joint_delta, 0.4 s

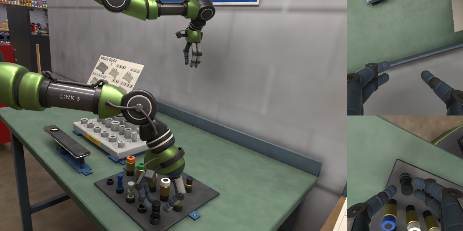R joints 10 1 85 -14 -51 -156, 509 -314 55, -5 3 -100, -87 48 6, 27, tips 0 -23 146, 12 21 147, -12 21 146. L joints 1 55 42 -40 -101 -88, 744 301 312, 0 0 -100, -17 99 0, 53, tips 0 36 146, 12 -34 147, -12 -34 147. Torso joints 837. Base. Camera 400 -798 440, 24 92 -32, 97 -23 9

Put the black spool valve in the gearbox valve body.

R500500500500500500486t500509500i500493500m500493500 L500500500500500500501t500501500i500500500m500499500 B500500500
